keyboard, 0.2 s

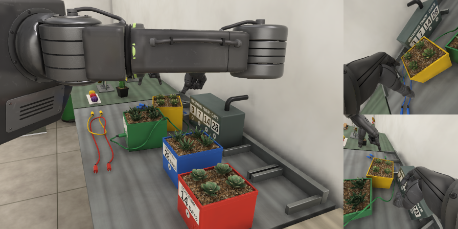R 50 279 875, -33 93 12, 36 0 93, 11, tips 14 23 90, 15 56 91, 5 36 62, -8 34 56, -18 33 51. L -88 306 1089, -1 100 9, -99 0 -14, 53, tips 13 6 105, 12 -83 106, 5 -36 63, -8 -34 55, -18 -33 50. Base. Camera 1300, 0 38 92, 100 -1 0

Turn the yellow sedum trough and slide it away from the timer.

R> f1 w1 L> x1 B 5 -1 -0.4
